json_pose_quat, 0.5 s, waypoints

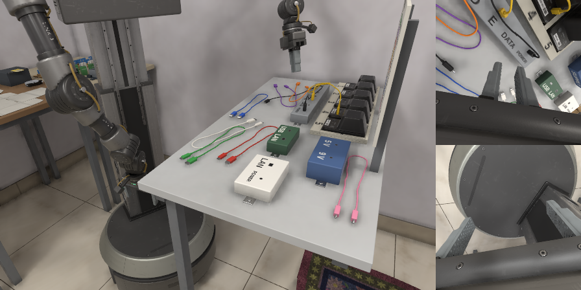R 130 -71 506, -20 6 -98, -76 -64 11, 110. L 318 521 959, 30 -6 -95, 88 -37 30, 21. Base. Camera 1084 -253 1239, -76 43 -48, 51 86 -4
{"right": {"position": [0.130, -0.071, 0.506], "rotation": [0.013, 0.900, -0.424, -0.103], "gripper": 0.110}, "left": {"position": [0.318, 0.521, 0.959], "rotation": [0.109, 0.820, 0.551, 0.110], "gripper": 0.021}, "base": [0.000, 0.000, 0.000]}

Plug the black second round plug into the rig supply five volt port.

{"left": {"position": [0.237, 0.510, 0.926], "rotation": [0.223, 0.692, 0.683, -0.072]}, "base": [0.000, 0.000, 0.001]}
